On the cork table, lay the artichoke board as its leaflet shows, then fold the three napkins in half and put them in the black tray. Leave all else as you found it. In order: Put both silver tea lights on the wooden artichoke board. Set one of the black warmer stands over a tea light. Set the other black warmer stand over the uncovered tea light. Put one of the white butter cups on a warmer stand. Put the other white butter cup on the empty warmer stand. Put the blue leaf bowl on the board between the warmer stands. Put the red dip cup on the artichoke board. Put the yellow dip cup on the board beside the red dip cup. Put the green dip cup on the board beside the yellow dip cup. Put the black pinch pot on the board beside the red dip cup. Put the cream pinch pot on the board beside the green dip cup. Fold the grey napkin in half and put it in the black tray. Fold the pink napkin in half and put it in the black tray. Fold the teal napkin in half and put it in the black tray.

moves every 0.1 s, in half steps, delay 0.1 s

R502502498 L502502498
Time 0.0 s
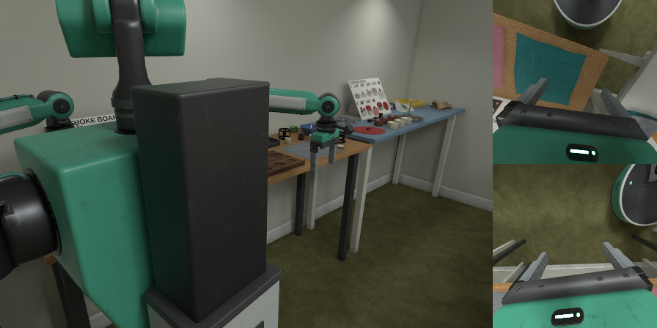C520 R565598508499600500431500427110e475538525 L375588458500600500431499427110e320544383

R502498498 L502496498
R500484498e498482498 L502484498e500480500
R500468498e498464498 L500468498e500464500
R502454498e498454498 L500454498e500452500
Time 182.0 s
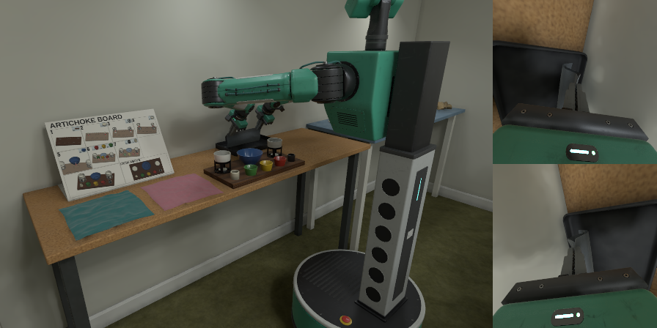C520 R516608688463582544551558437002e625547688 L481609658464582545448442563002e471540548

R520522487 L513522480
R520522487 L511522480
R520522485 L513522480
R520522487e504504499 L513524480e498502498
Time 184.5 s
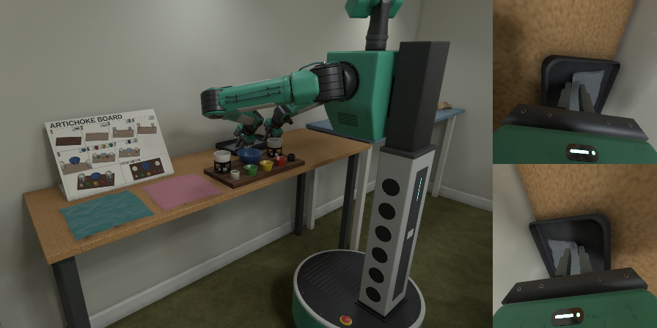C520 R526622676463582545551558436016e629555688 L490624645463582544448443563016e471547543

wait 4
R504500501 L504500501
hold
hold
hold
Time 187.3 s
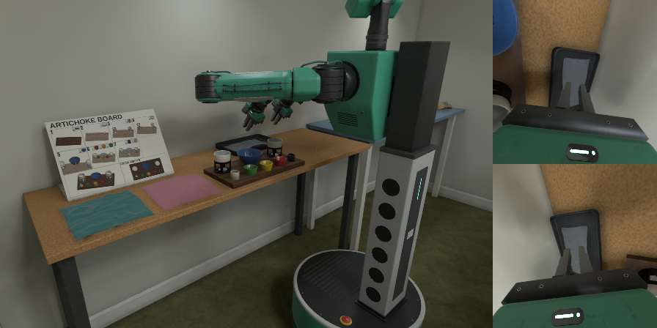C520 R536592664463582545551558436016e633541692 L500594634463582544448442563016e468532535

R502500500 L502500500
hold
hold
hold
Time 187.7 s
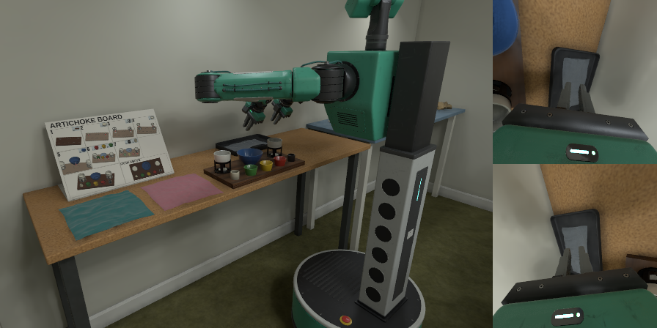C520 R536592664464582545551558436016e633541692 L500594634463582544448442563016e468532535

R502502488500500498505 L502500490500500500505
R502500475497500496511e485494496 L503500477498500498511
R502500461493500493500e477492493 L502498461493500493500
R502498449486500490505 L503498451486500488505
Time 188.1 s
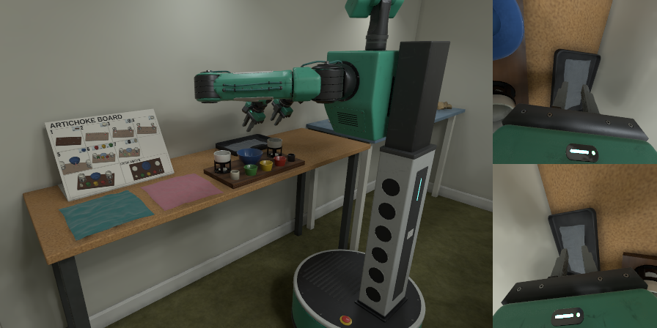C520 R536592660466584543553555435027e630540691 L500593630465584542447445565027e467532531

R502500437482500487500 L503498439481500485500
R501498427479500483505 L505496428479500483505
R503498415477500481500 L505496414477500481500
R503496404475500482506 L504494406477500479506
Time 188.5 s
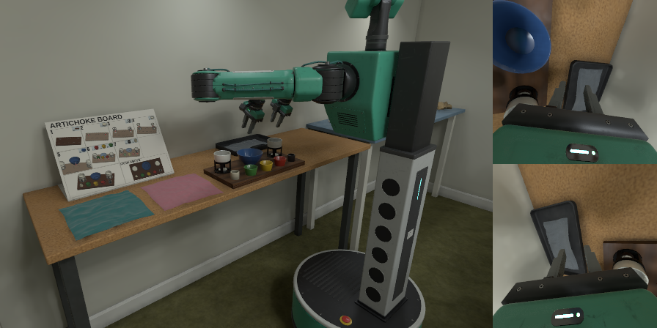C520 R536591648474591532557541429037e624541689 L501593618474591532442459571037e466530523

R503496400475500482500 L505494402477500479500
R503494402475500480503 L505494404475500480503
R504496410477500479500e451510469 L506494410475500480500e509484440
R504496420477500483500e457504472 L506494420477500481500
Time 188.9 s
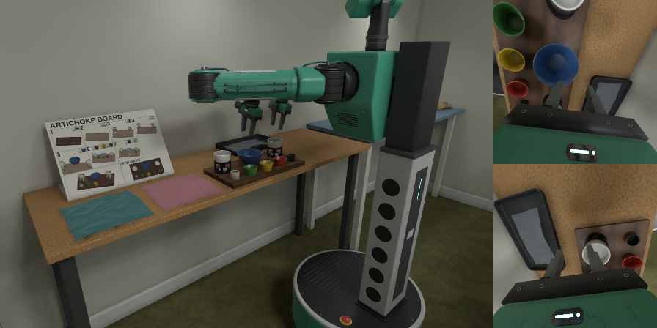C520 R536590627488598515562519424046e613543683 L501591598488598515438481576046e467528508

R504496433479500485500e466510475 L506494432479500485500
R504496445484500486500e472514478 L506496444482500487500
R503498457489500492500e477508481 L504496459489500492500
R503500469 L504500471
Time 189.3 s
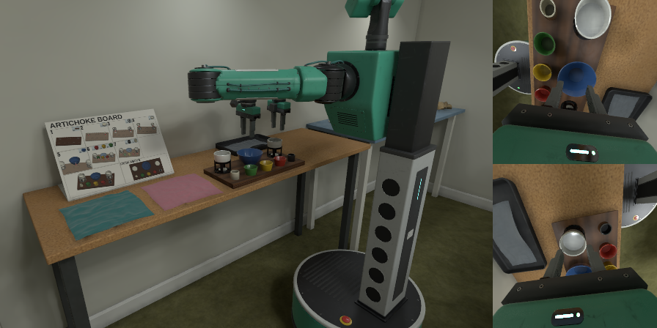C520 R537589613500600501563501422046e604546676 L502590583499600501437499577046e469526496

R503500483498500500500 L503500483498500498500
hold
hold
hold
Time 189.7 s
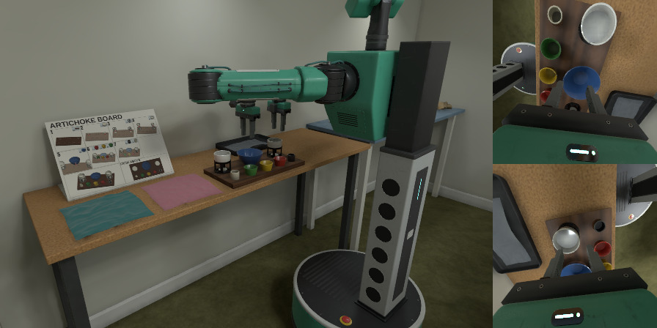C520 R537589611500600500563500422046e603546676 L502590581500600500437500577046e469526494

hold
hold
B500502500
B500508500
B500517500
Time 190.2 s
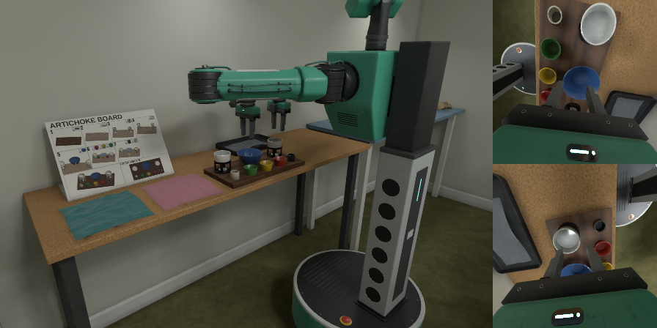C520 R536589611499600500563500422046e602546675 L501590581500600500437500577046e468526494

B500527499
B500537499
B500545499
B500552499
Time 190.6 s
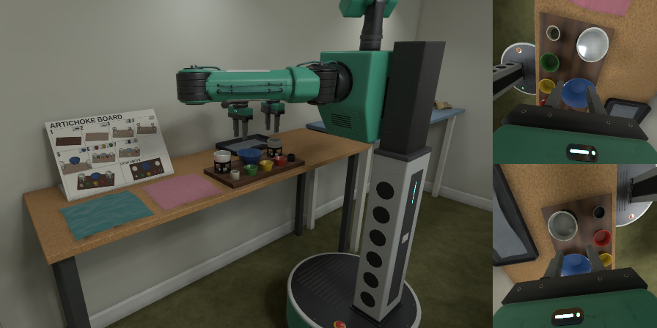C520 R527589603499600500563500422046e595546669 L492590574500600500437500577046e461526488

B500557499
B500562499
B500566499
B500569499
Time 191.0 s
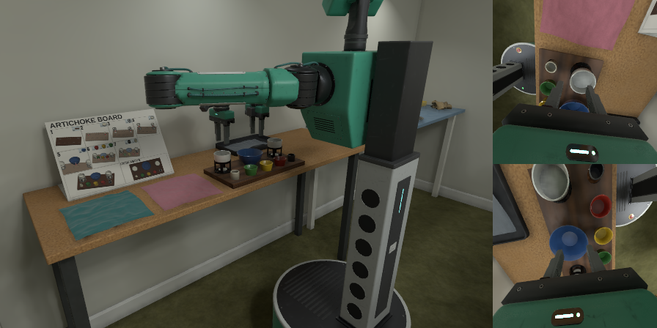C520 R506589586499600500562500422046e572546650 L470590556500600500437500578046e437526469

B500570499
B500570499
B500569499
B500566499
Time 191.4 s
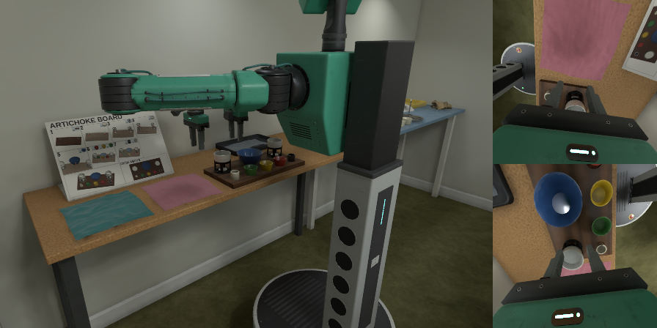C520 R483589568500600500562500422046e550546632 L447590538500600500437500578046e414526452

B500561499
B500556499
B500549500
B500542500
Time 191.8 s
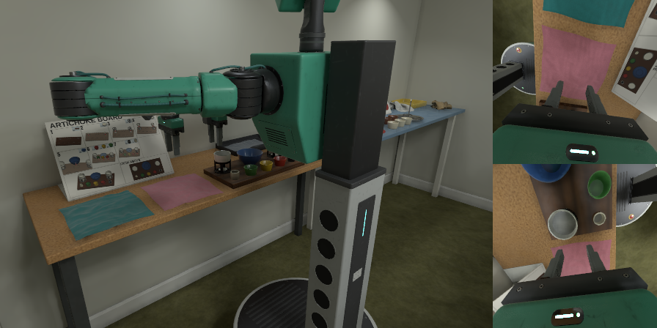C520 R466589554500600500562500421046e536546620 L431590525500600500437500578046e399526440

B500533499
B500525499
B500515500
hold
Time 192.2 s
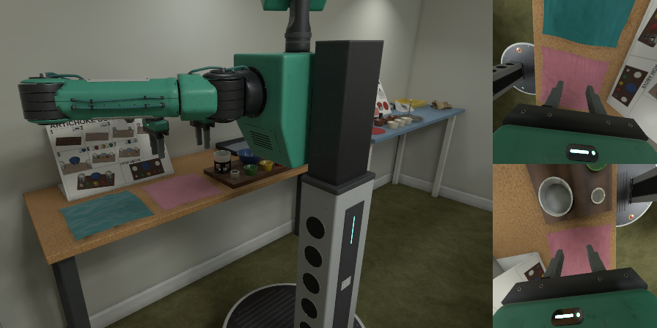C520 R456589546500600500562500421046e525546611 L421590517500600500438500578046e388526432

hold
R504502501 L504502501 B500500500
R502512498 L502514498
R497526492 L497528494
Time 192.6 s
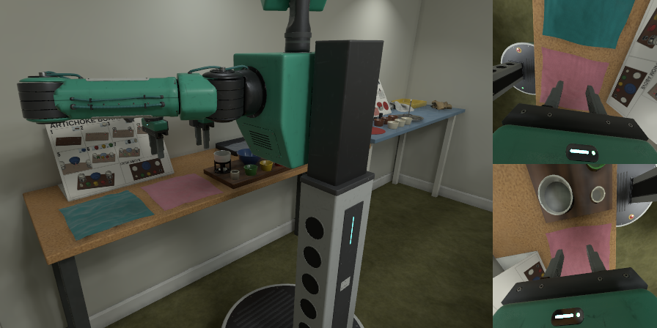C520 R456590546499600500562500421046e523547610 L421591517500600500438500578046e387526430

R497540492 L495542493
R499552494500502500500 L497552494500502500500
R501566494 L497566496
R498576490500502500500 L495576495500502502500
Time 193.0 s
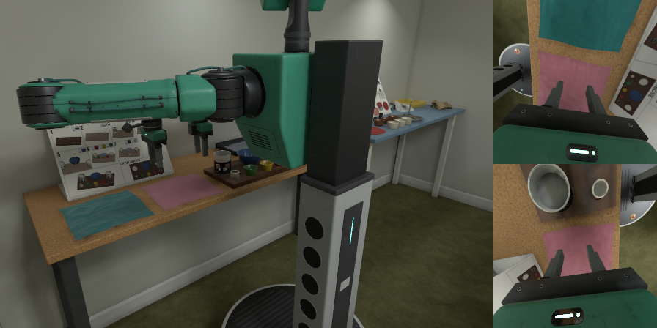C520 R455598545500600500561500421046e523550609 L419599516501600500438500579046e387529430

R498580488500502500500 L495582493500502502500
R496576488 L495578493500502500500e499518508
R499566492500502502500 L497570494500502500500
R499554494 L497556496
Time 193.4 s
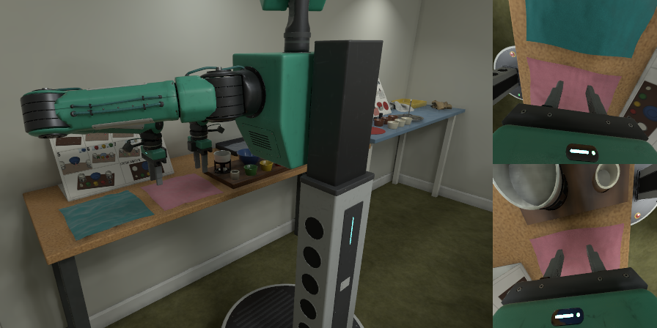C520 R454614543500600500560500420046e523559606 L418615514500600500439500579046e387534431

R501542496 L499542496
R501530494 L499530496
L502516498
R502504500
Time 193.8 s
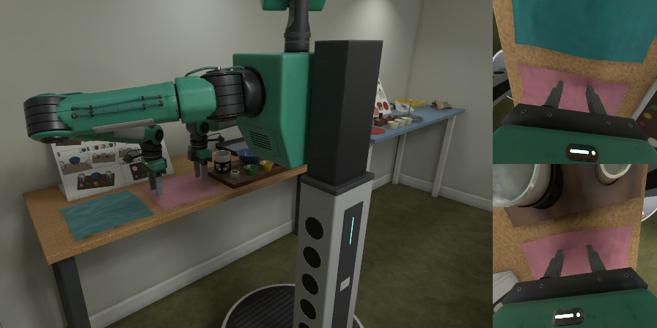C520 R453622542499600500560501420046e523564604 L417624514500600500440500580046e387537432

hold
hold
R507508503 L505506503
R511514504 L507512507
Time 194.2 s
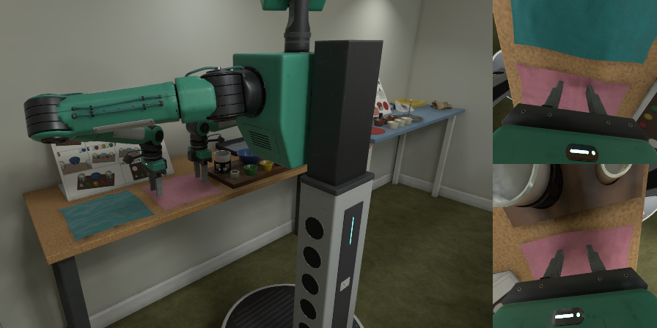C520 R453622542499600500560501420046e523564604 L417624514500600500440500580046e387537432

R513518506 L509516509
R511518506 L509516509
R507516503 L507516505
R504514501 L504514501
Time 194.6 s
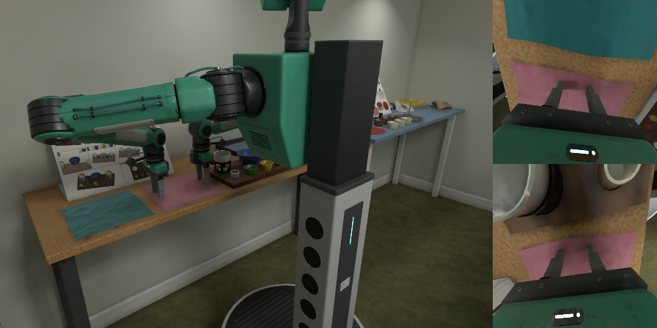C520 R455626543499600500560501420046e525565605 L419627516500600500440500580046e386539434

R502510500 L502510500
R502508500 L502506500
L502506500
hold
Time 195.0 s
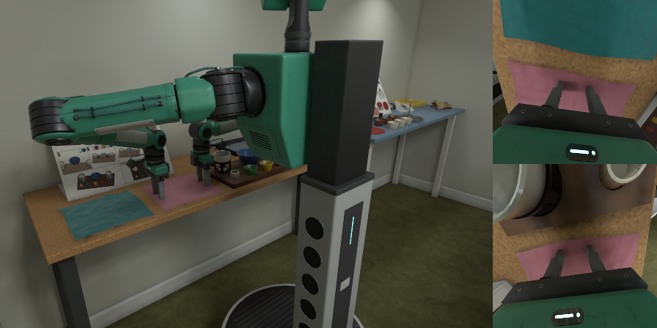C520 R455627543499600500560501420046e526566604 L419628516500600500440500580046e386539435

hold
R502504500500500500495 L502506500500500500495
hold
R502504500500500500495
hold
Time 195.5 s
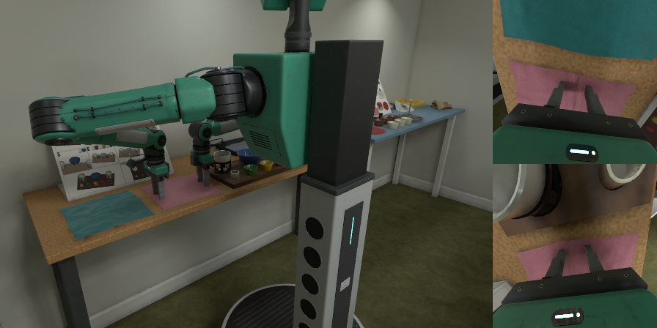C520 R455627543500600500560500420041e526566604 L419628516500600500440500580041e386540435

R502504502500500500493 L502506500500500500493
hold
hold
R502504500
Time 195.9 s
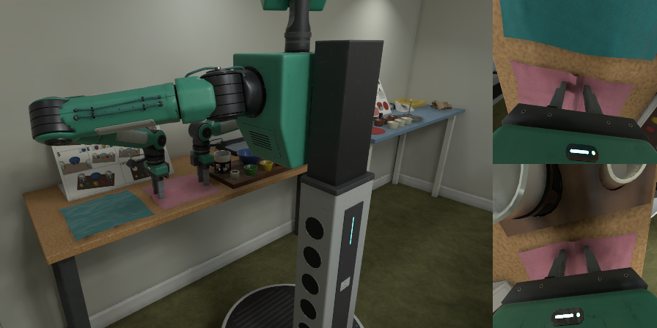C520 R455627543500600500560500420035e526566604 L419628516500600500440500580035e386540436

R502504500500500500494 L502506500500500500493
hold
hold
hold
R502504500500500502493 L502506498500500500494
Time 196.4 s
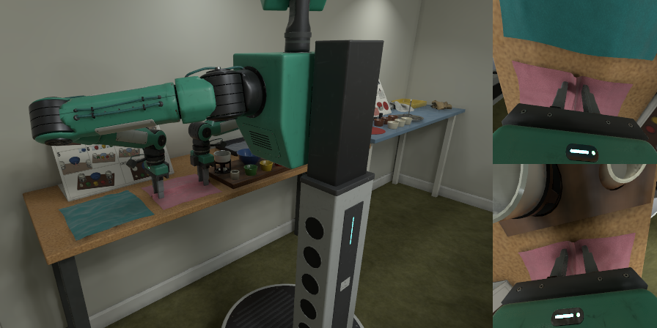C520 R455627543500600500560500420029e526566604 L419628516500600500440500580028e386540436

hold
hold
hold
R502504500502500500494 L502506498500500500493
hold
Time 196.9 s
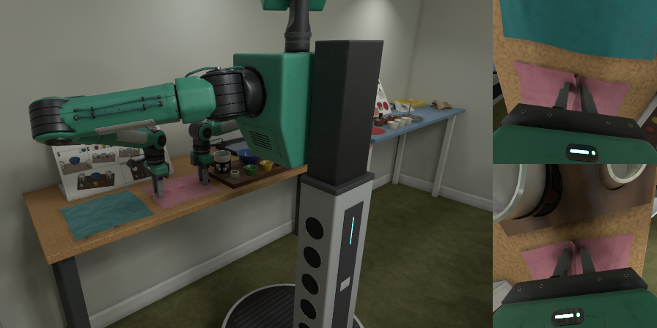C520 R455627543499600500560500420022e526567604 L419628516500600500440500580023e386540435

R502504500500500500500
hold
R502504502500500500494 L502506500500500500494
hold
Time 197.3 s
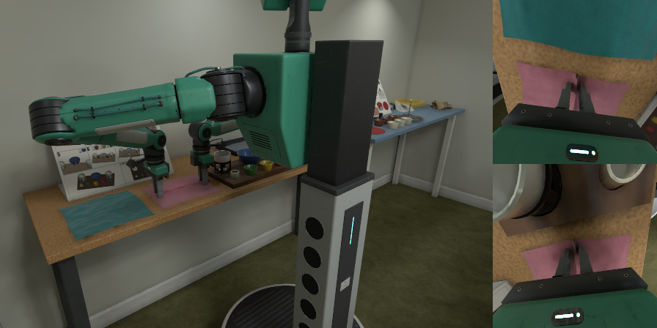C520 R455627543500600500560500420016e526566604 L419628516500600500440500580016e386540435

hold
hold
R502504500500500500497 L502506500500500500496
hold
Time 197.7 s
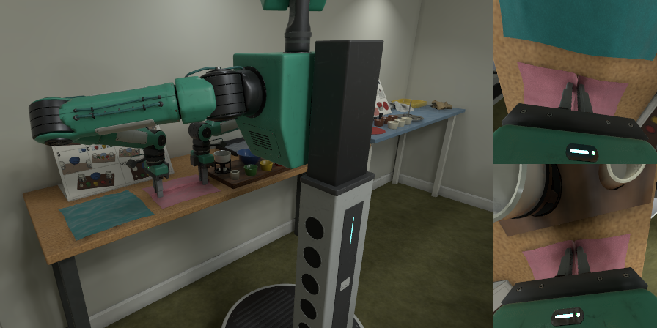C520 R455627543500600500560500420006e526566604 L419628516500600500440500580005e386540435

R502504500500500500497
hold
L502506498500500500495
hold
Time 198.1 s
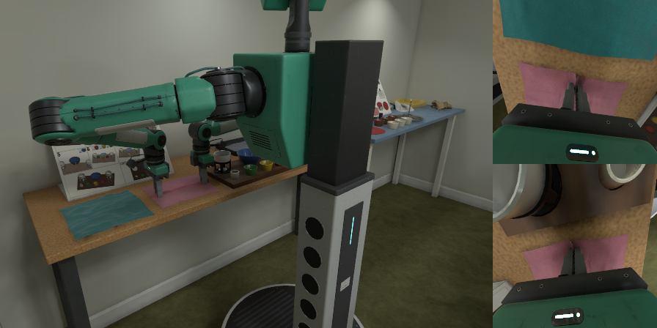C520 R455627543500600500560500420002e526566604 L419628516500600500440500580002e386540435

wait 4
R502498502e499490504 L502500500
R502492502e497486505 L502494500
R502484500 L502486500
R504478497 L504476497
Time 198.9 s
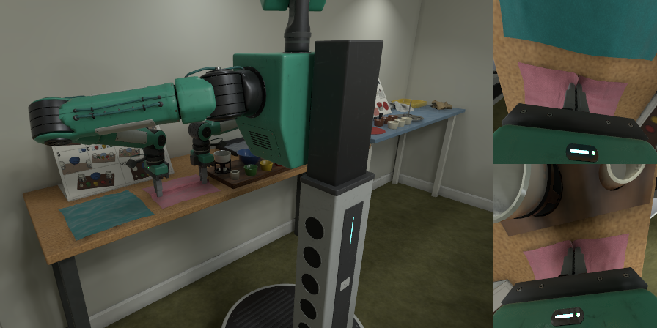C520 R455626543500600500560500420002e525565605 L419628516500600500440500580002e386539435

R504472499 L504470497
R502466500 L502466500
R502460500 L502462500
R502458500 L502456500
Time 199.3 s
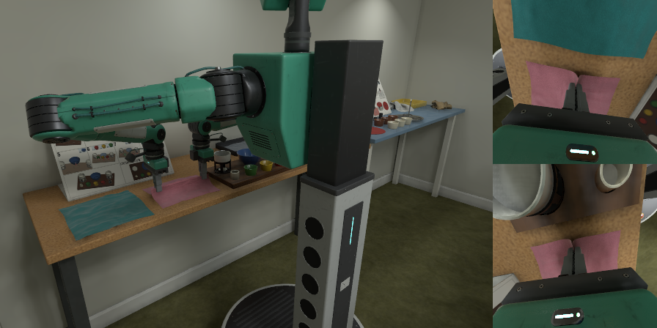C520 R455621543500600500560500420002e525563605 L419622515500600500439500580002e386537433

R502456500 L504454499
R502454500 L504454499e499476494
R502452500 L504454499
R502454500 L502454500
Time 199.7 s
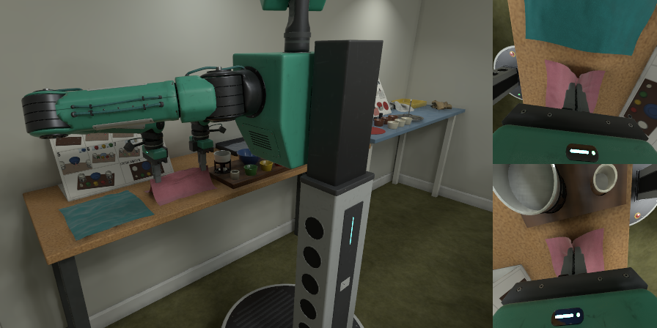C520 R455610543500600500560500420002e523557607 L419611515500600500440500580002e386532431

R502456500 L502454500
R502454500 L502454500
R502456500 L504456499
R502458500 L502458500
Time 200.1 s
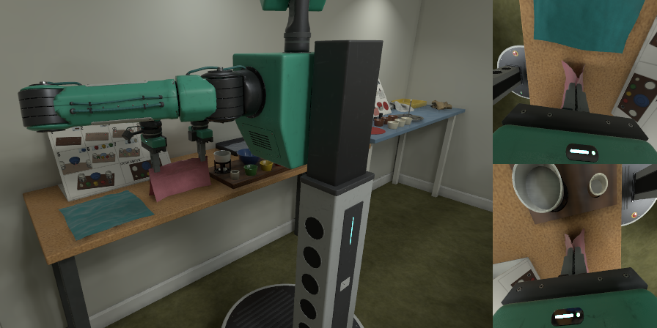C520 R455601543500600500560500420002e523554607 L419602515500600500440500580002e387530430

R502462498 L502462500
R502468500 L502468500
R502474500 L504474499
R502480500e496480503 L504480499
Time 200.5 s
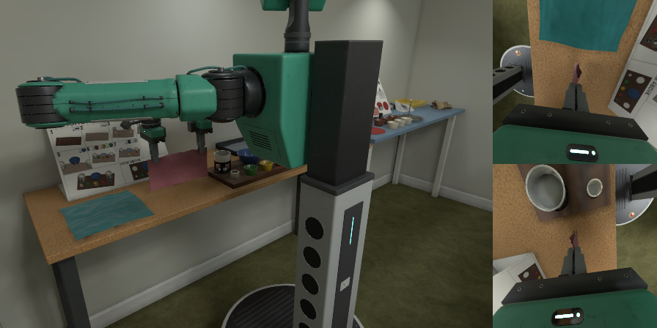C520 R455593543500600500560500420002e521549608 L418594515500600500439500580002e387528429

L504488501
R504498499
hold
hold
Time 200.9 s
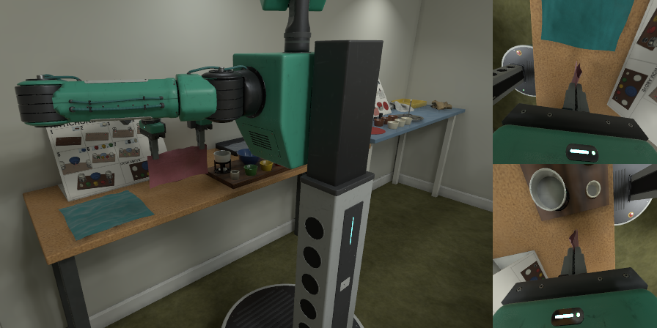C520 R455590543500600500560500420002e521547608 L419591516500600500439500580002e387527429

R502500500
hold
hold
R502494500 L502494498
R502486502 L502486498
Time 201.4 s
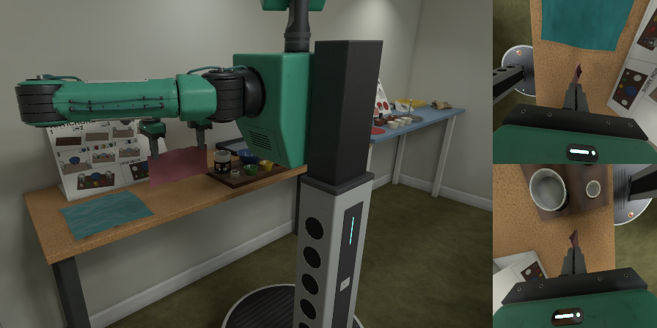C520 R455590543500600500560500420002e521547608 L419591516500600500439500580002e387527429

R502480500 L504478499
R504474499 L504474499
R504468499 L504468499
R502464502e497458505 L504462499e502482498
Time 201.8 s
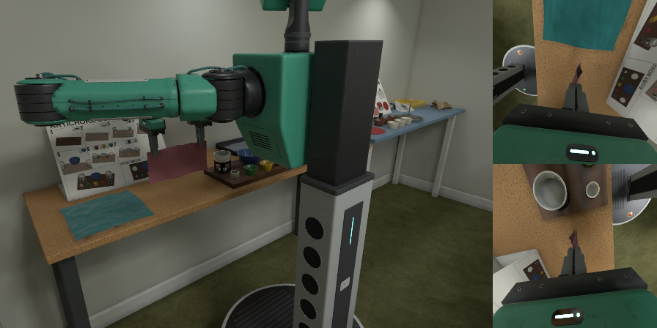C520 R455586543500600500560500420002e521545608 L419587515500600500439500580002e387526428

R502458500e497438507 L504456499e502478500
R504452501e497442505 L504452499
R507446507 L507448507
R510444515 L510446515
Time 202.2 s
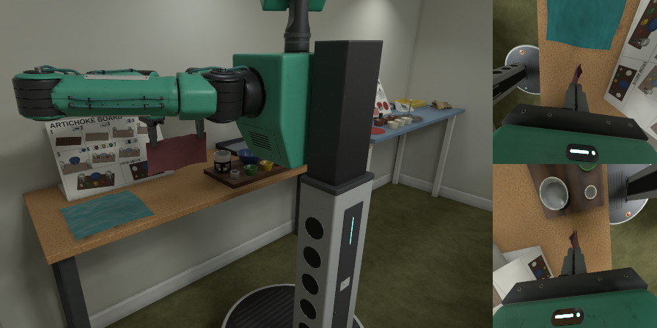C520 R455577543500600501560500420002e520535609 L419578515500600500439500580002e387522428

R517450532 L519450531
R525460547 L525458545
R531476558 L531476558
R534490564 L534488564
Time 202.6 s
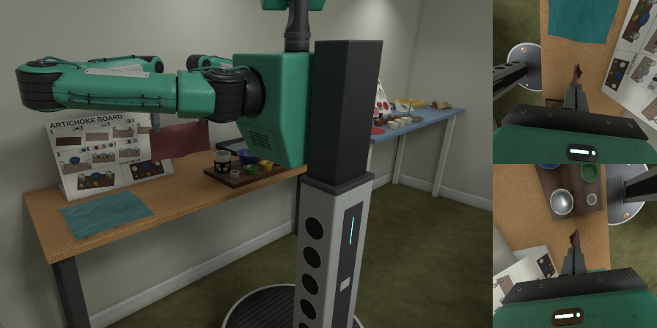C520 R458566549500600500560500420002e524530613 L422568521500600500439500580002e386518436

R534498565500498500500 L536498565
R536500565e566460536 L536500565502500500500e498486579
R536502565 L536500565e502484579
R534500565 L536500565e507486582
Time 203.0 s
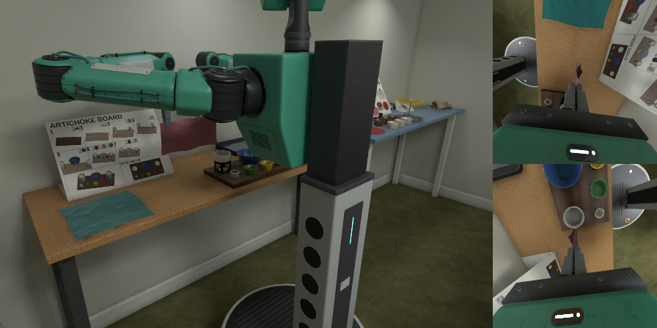C520 R465565563500600500561500420002e536527620 L428566535500600500439500580002e385515453

R536504565 L536502565
R535502567 L534500565
R535500567 L534500565
R534500565 L534500565500498500500
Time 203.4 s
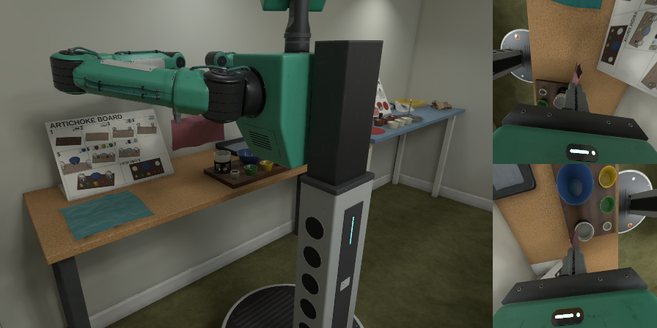C520 R472565579500600500561500420002e553526627 L436566550500600500439500579002e387513473

R536502565500498500500 L534500565
R536502563 L534500564e523490571
R534502564 L534500564e525490567
R532500560 L534500560502500500500e526494565
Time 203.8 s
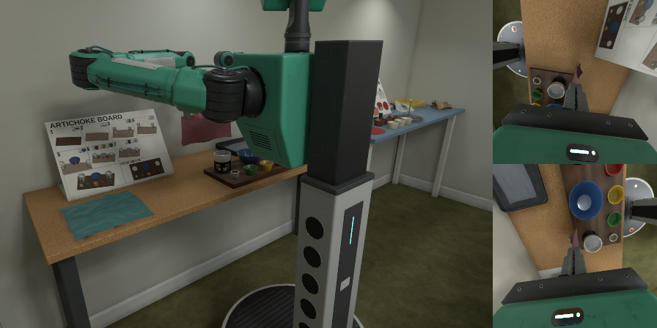C520 R478565591500600500561500421002e562527629 L442566563500600500439500579002e390512485

R529502556 L531502556e525500559
R526502551 L526500551e524498551
R523502545 L523500545
R523500541 L522500539
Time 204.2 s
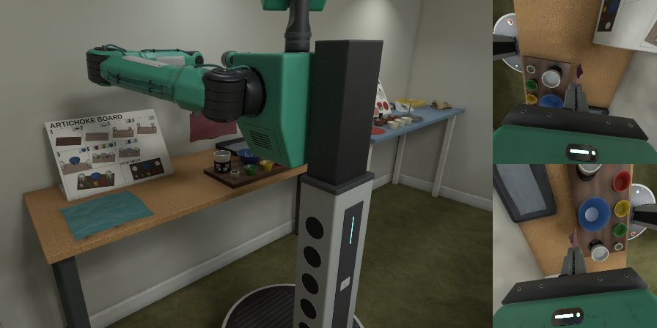C520 R484565603500600500561500421002e572528630 L448566575500600500439500579002e396512497

R520500535 L519502533
R517500530 L517502530
R514500524 L514500524
R511500521 L511500521
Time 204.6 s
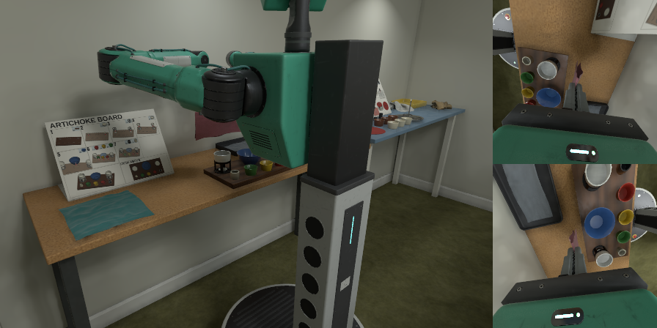C520 R488565612500600500561500421002e578528631 L452566583500600500439500579002e400512505

R508500515 L508502515
R505502509 L505502509
R503502504
hold
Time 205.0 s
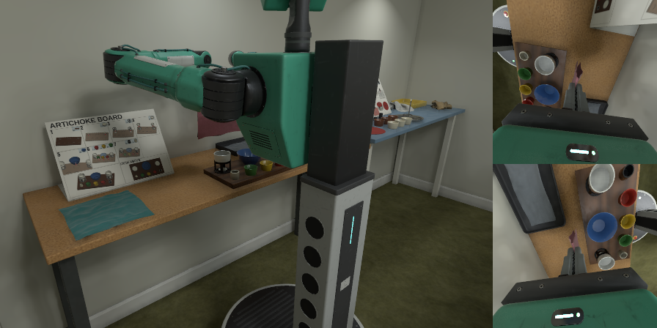C520 R490565615500600500561500421002e580528631 L454566587500600500439500579002e402512509

hold
hold
hold
R499500496
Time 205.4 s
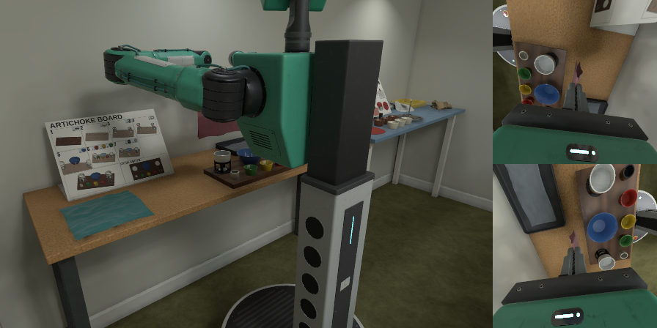C520 R490565616500600500561500421002e581528631 L454566587500600500439500579002e402512509

L499502496
R499500496
hold
hold
hold
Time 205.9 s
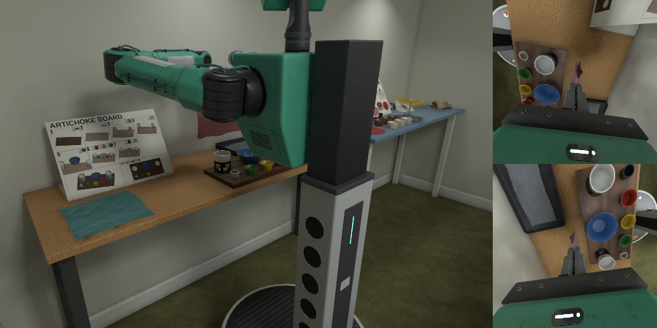C520 R490565616500600500561500421002e580528631 L454566587500600500439500579002e402512509

B500499500
B500492500
B500480501
B500467502
R509502505498500502500 B500456502
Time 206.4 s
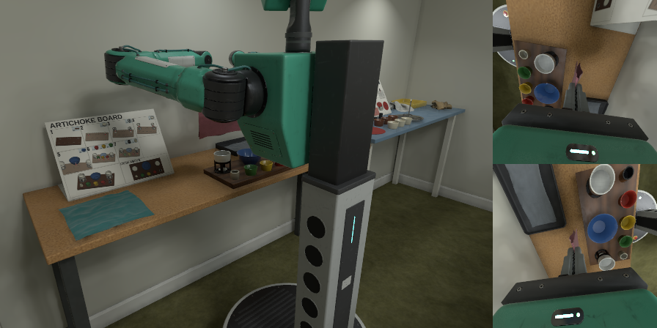C520 R491565617500600501561500421002e583528633 L456566588500600501439500579002e405512511

B499446501
B499439501
B500435502
B500434503
